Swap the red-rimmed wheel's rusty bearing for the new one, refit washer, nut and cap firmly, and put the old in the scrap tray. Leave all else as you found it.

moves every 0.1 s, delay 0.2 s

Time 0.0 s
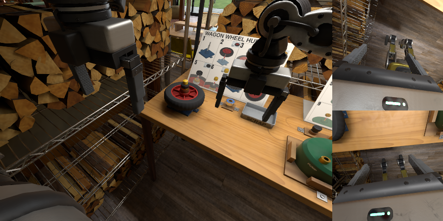C542 R551568323500600500589500454110e594523266 L475543304500600500589500454110e406480285 E527542

hold
B502500506
B508500520
B514500534
R499501502 B516501538
B512501529
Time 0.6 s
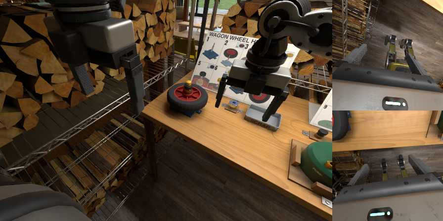C542 R551568323500600500589500454110e594523264 L475543304500600500589500454110e406480286 E527542

hold
R501499498 B500500502
B500500501
B501500503
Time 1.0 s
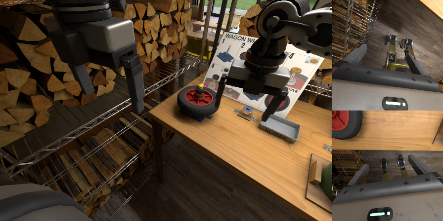C542 R551568323500600500589500454110e594523266 L475543304500600500589500454110e406480285 E527542

B502500505
B503500507
B504500509
B505500511
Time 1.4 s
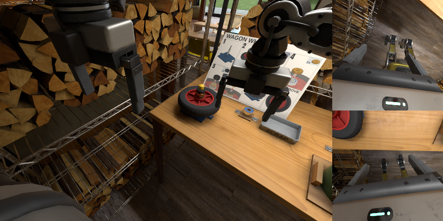C542 R551568323500600500589500454110e594523266 L475543304500600500589500454110e406480285 E527542

B505500512
B505500512
B505500513
B506500514
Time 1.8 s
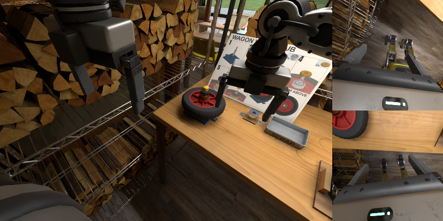C542 R551568323500600500589500454110e594523265 L475543304500600500589500454110e406480285 E527542

B506500516
B506500516
B507500517
B507500517
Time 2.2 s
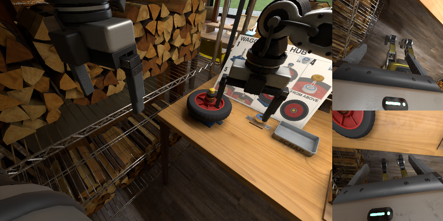C542 R551568323500600500589500454110e594523266 L475543304500600500589500454110e406480285 E527542

B507500518
B507500518
B507500518
B507500518
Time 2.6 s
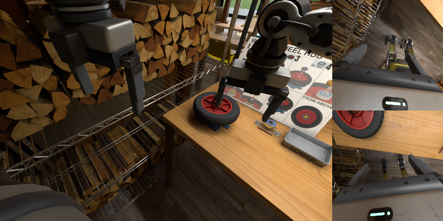C542 R551568323500600500589500454110e594523265 L475543304500600500589500454110e406480285 E527542

B507500517
B507500517
B507500517
B507500517
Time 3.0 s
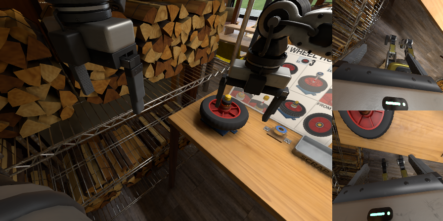C542 R551568323500600500589500454110e594523265 L475543304500600500589500454110e406480285 E527542

B507500516
B506500514
B505500513
B505500513
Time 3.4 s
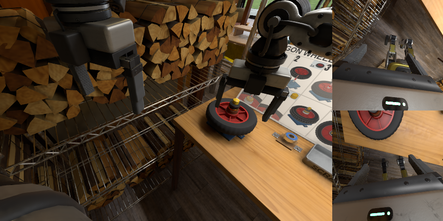C542 R551568323500600500589500454110e594523265 L475543304500600500589500454110e406480285 E527542

B505500512
B504500510
B504500509
B503500508
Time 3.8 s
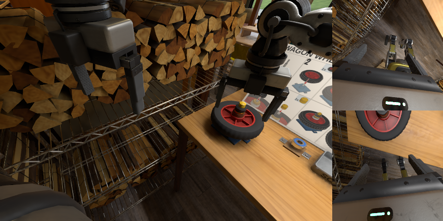C542 R551568323500600500589500454110e594523266 L475543304500600500589500454110e406480285 E527542

B502500506
B502500504
B501500503
hold
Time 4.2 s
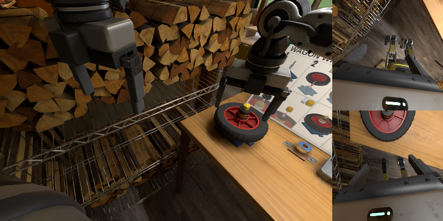C542 R551568323500600500589500454110e594523266 L475543304500600500589500454110e406480285 E527542

hold
hold
hold
hold
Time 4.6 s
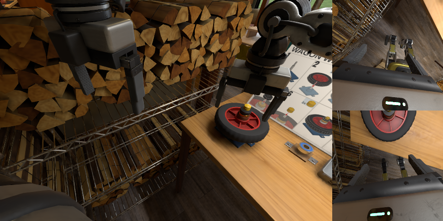C542 R551568323500600500589500454110e594523266 L475543304500600500589500454110e406480285 E527542

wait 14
E496500
E478498
E448495
E414491
E386488
E370487
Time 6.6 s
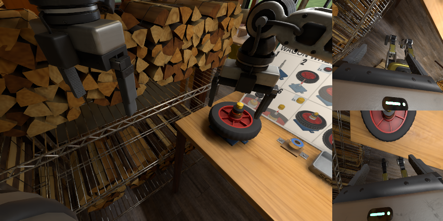C542 R543568327500600500592500461110e591523273 L469543302500600500592500461110e402481277 E523542

E369487
E385489
E414492
hold
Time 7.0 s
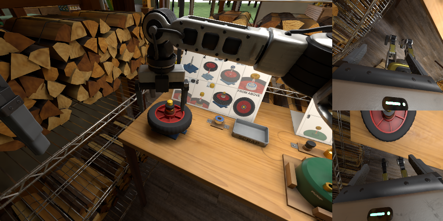C538 R483569334500600500598500518110e552524315 L435544273500600500598500518110e392482215 E489538

hold
hold
hold
hold
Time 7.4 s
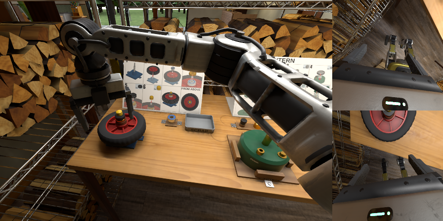C537 R460570328500600500592500539110e531524325 L427544257500600500592500539110e397482191 E477537

hold
hold
R499501509500508500500
R497502521500515500500
R495504535500518500500
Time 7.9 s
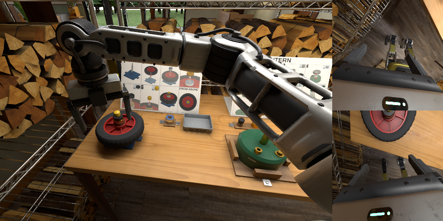C537 R459570329500600500593500536110e530524325 L427544256500600500592500540110e398482191 E476537

R494505546500518500500
R493505551500518500500
R493505550500518500500
R494504540501519500500
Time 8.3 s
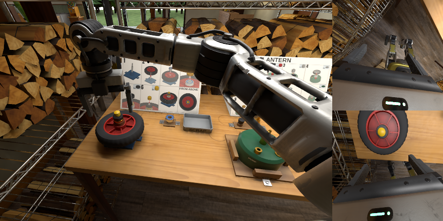C537 R457571344500600500599500513110e527525324 L427544256500600500592500540110e398482191 E476537

R496502527501517500500
R498501514501511500500
hold
hold
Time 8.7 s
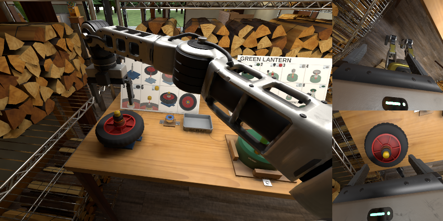C537 R455573359500600499599500487110e514526318 L427544256500600500592500540110e398482191 E476537

hold
R498508500501499500460
R497517500501499501460
R498525499500500501460
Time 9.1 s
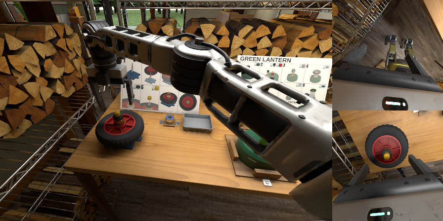C537 R455573359500600500599500486110e514526318 L427544256500600500592500540110e398482191 E476537

R499528500500500500463
R499524500
R499517500500500500500
R500509500
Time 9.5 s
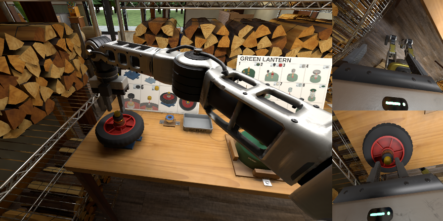C537 R454584359500600501599500487040e514531319 L427544256500600500592500540110e398482191 E476537

hold
hold
R500499500500500500460
hold
hold
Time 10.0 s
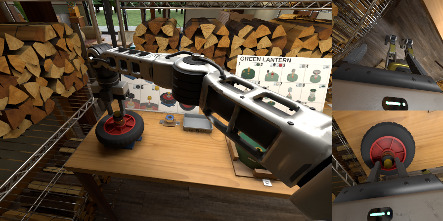C537 R454587359500600500599500487040e514533319 L427544256500600500592500540110e398482191 E476537

hold
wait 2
R500490500
R502481499
R515478494
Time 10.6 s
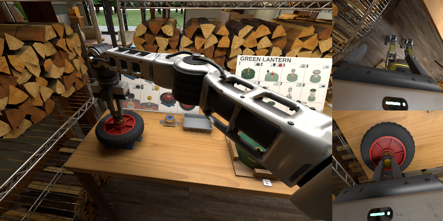C537 R454587359500600500599500487021e514533319 L427544256500600500592500540110e398482191 E476537

R529483489
R540487487
R547492483
R551497481
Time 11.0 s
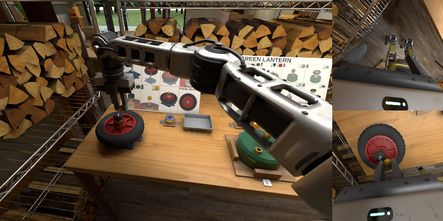C537 R462578356500600501599501487021e524529323 L427544256500600500592500540110e398482190 E476537

R552499481
R552501481
R551503481
R549512482
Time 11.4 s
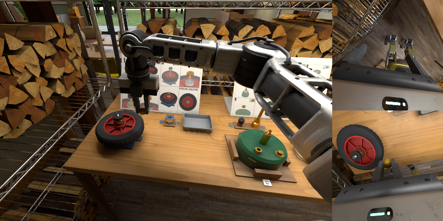C537 R483577348499600501599501487021e550528328 L427544256500600500592500540110e398482191 E476537

R545523483
R537535486
R528543490
R519549493
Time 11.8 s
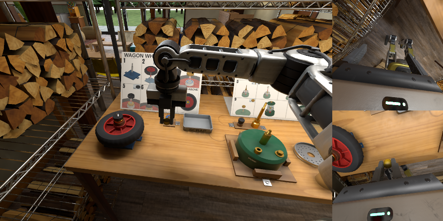C537 R503584341499600501599501487021e571531325 L427544256500600500592500540110e398482191 E476537

R512552496
R507550498e504517497
R504546499e498515499
R501535500e496512500
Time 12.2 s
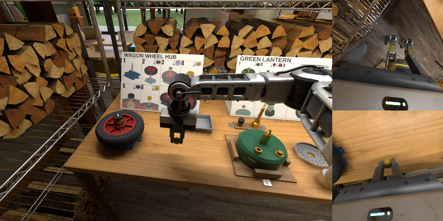C537 R510605338500600500599500487021e580540322 L427544256500600500592500540110e398482191 E476537

R500523500
R500512500
R500504500500500500519
hold
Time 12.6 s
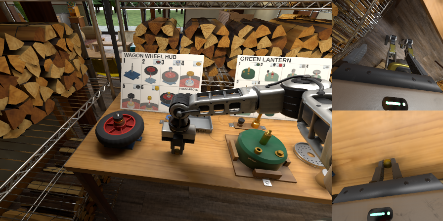C537 R511618338500600500599500487021e579545321 L427545256500600500592500540110e398482191 E476537

hold
hold
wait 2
R500491500
R500481500500504500500
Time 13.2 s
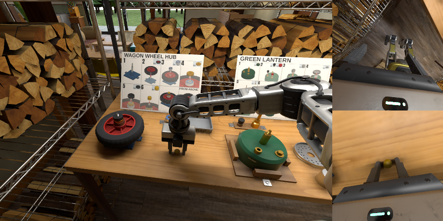C537 R511619338500600500599500487040e579546321 L427545256500600500592500540110e398482191 E476537

R499472500500522500500
R499467500500541500500
R498465501500551500500
R496465502500553500500
